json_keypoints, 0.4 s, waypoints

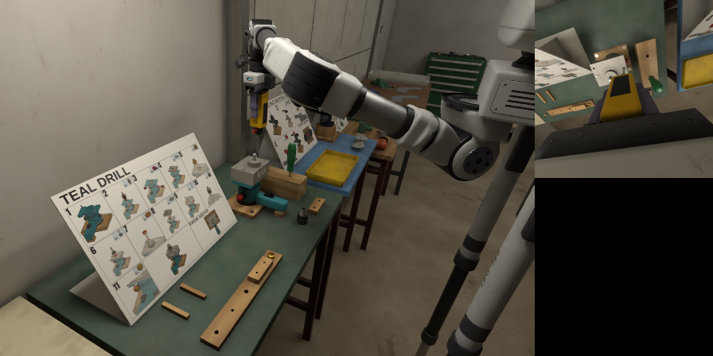R 783 -77 311, -1 0 -100, 1 -100 0, 42. Base. Camera 302 756 593, 41 -78 -47, -87 -49 5
{"arm": {"points": [784.8, -77.2, 431.0, 783.2, -46.5, 310.9, 783.6, -108.4, 311.1]}, "base": [0.0, 0.0, 0.000]}

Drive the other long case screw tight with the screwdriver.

{"arm": {"points": [785.6, -77.0, 426.0, 783.3, -51.4, 305.9, 783.3, -103.5, 306.1]}, "base": [0.1, 0.0, 0.000]}
